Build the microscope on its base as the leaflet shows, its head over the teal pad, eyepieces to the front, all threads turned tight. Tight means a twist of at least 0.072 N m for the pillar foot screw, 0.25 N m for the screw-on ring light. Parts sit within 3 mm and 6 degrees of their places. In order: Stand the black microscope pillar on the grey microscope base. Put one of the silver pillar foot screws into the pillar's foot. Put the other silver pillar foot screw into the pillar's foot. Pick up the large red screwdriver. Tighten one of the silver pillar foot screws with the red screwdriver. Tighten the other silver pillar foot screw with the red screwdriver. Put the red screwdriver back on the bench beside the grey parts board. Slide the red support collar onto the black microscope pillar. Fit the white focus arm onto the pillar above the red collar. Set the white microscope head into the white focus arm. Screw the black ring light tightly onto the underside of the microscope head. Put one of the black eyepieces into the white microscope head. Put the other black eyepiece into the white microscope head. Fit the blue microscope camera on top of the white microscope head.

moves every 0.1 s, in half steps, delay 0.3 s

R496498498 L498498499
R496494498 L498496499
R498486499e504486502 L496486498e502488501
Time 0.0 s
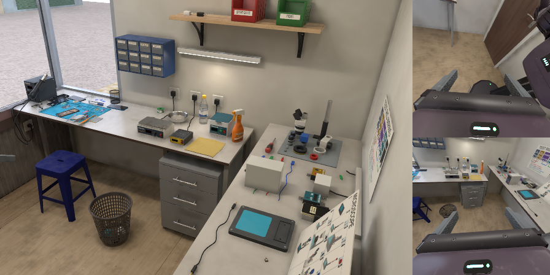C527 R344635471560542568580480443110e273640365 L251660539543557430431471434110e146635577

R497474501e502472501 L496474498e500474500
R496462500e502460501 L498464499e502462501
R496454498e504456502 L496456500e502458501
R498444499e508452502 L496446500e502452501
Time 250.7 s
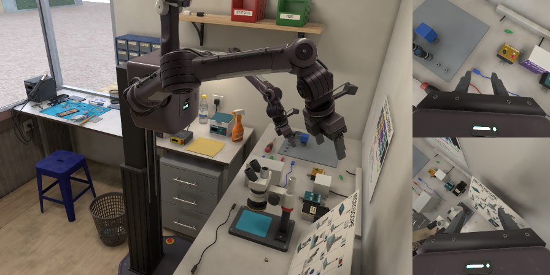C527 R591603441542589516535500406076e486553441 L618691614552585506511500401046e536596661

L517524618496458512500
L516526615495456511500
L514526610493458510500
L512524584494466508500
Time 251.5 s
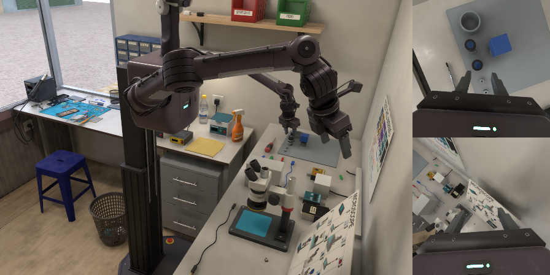C527 R592602439544589515534500406076e487552442 L627704663526594524567500426046e543600655

hold
hold
hold
R496500500500502500500
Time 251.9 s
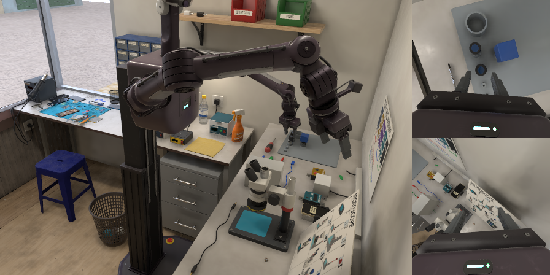C527 R592602439544588516534500406076e487552442 L628705665524594524570501429046e546602652

hold
L497496496
hold
R496500498
hold
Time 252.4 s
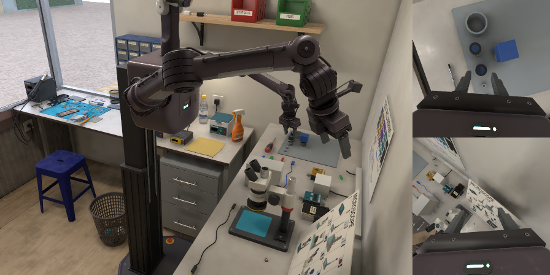C527 R592602439544589515533500406076e487552442 L628705665524594524570501429046e546602652

hold
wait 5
L501510507501500498500
L504526513e521514477
L505532512
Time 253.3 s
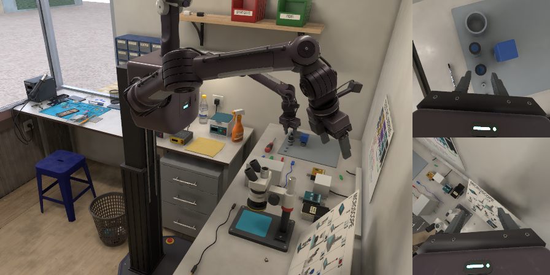C527 R592602439544589515533500406076e487552442 L628705665524594524570501429046e546602652

L508528506
L503522504
L501514503
hold
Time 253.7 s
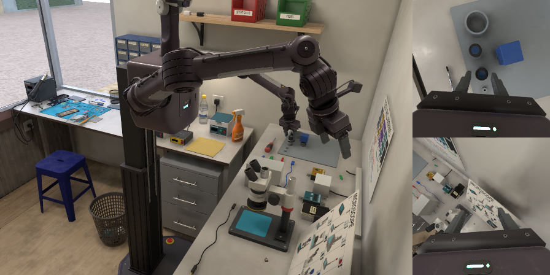C527 R592602439544589515533500406076e487552442 L629710667524594525570500429046e549604649

L496500500
hold
L496496500498500499460
L496496498498500499460
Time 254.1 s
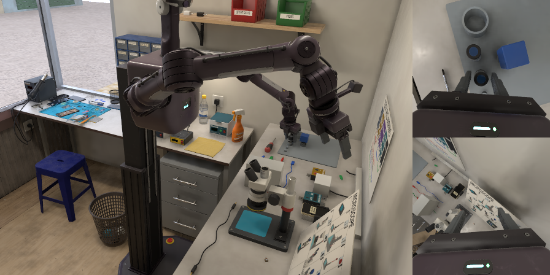C527 R592602439544589515533500406076e487552442 L630714668524594525570500429046e550607646

L496498498500500500460
hold
hold
L496496498501500498464
